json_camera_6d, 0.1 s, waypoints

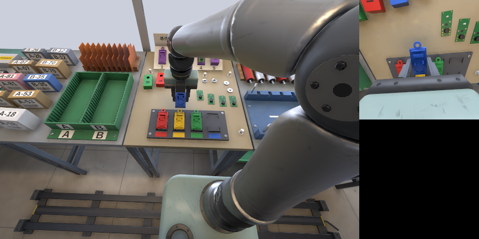R 4 -84 580, 0 54 84, 100 3 -1, 39. Camera 513, 0 -54 -84
{"arm": {"position": [0.004, -0.084, 0.580], "rotation": [0.033, -0.841, 0.540, 0.999, 0.030, -0.014], "gripper": 0.039}}

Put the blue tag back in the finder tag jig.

{"arm": {"position": [0.050, -0.060, 0.568], "rotation": [0.030, -0.839, 0.544, 1.000, 0.026, -0.015], "gripper": 0.035}}
